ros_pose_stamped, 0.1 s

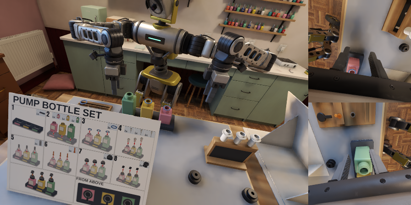R 436 -8 185, 0 0 -100, -88 -47 0, 45. L 300 360 223, 0 0 -100, 94 33 0, 45. Base. Camera 837 343 533, -73 -30 -62, -45 88 11
right_pose: {position: {x: 0.4355, y: -0.0076, z: 0.1847}, orientation: {x: -0.856, y: 0.516, z: -0.001, w: 0.002}}
right_gripper: {position: 0.0447}
left_pose: {position: {x: 0.3001, y: 0.3596, z: 0.2229}, orientation: {x: 0.580, y: 0.815, z: 0.000, w: 0.001}}
left_gripper: {position: 0.0450}
base: {forward: 0.0000, left: 0.0000, turn_left: 0.000}

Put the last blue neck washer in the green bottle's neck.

right_pose: {position: {x: 0.4489, y: -0.0653, z: 0.1706}, orientation: {x: -0.843, y: 0.537, z: -0.002, w: -0.003}}
left_pose: {position: {x: 0.3000, y: 0.3596, z: 0.2229}, orientation: {x: 0.580, y: 0.815, z: 0.000, w: 0.000}}
